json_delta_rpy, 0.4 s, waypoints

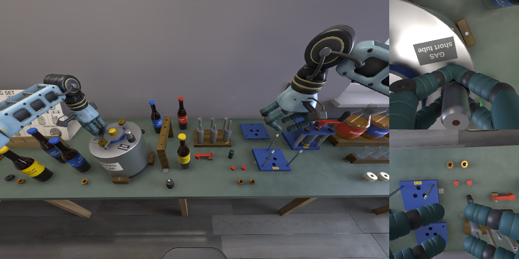R 436 -260 1072, 0 0 -100, 2 100 0, 16, tips 18 -16 109, 19 17 109, -19 16 109, -19 -16 109. L 560 425 934, 3 -1 -100, 44 90 1, 0, tips 19 2 129, 19 -4 129, -19 -9 130, -19 10 130. Base. Head 0 45. Camera 135 0 1369, 70 0 -71, 0 -100 0

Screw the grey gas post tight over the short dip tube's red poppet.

{"right": {"position": {"x": 0.5, "y": -0.2, "z": -0.3}, "rotation": {"roll": 0.3, "pitch": 0.0, "yaw": 0.1}, "thumb": {"thumb_x": 0.0, "thumb_y": 0.1, "thumb_z": 0.3}, "index": {"index_x": 0.0, "index_y": -0.1, "index_z": 0.2}, "middle": {"middle_x": 0.0, "middle_y": 0.1, "middle_z": -0.1}, "ring": {"ring_x": 0.0, "ring_y": 0.4, "ring_z": -0.7}}, "left": {"position": {"x": 0.3, "y": 0.2, "z": -2.3}, "rotation": {"roll": 0.5, "pitch": 0.6, "yaw": -6.5}, "thumb": {"thumb_x": -1.0, "thumb_y": -8.0, "thumb_z": -3.7}, "index": {"index_x": 0.0, "index_y": 14.9, "index_z": -8.0}, "middle": {"middle_x": 0.0, "middle_y": 16.9, "middle_z": -7.8}, "ring": {"ring_x": 0.0, "ring_y": -18.9, "ring_z": -8.9}}, "base": {"forward": 0.0, "left": -0.1, "turn_left": 0.0}}
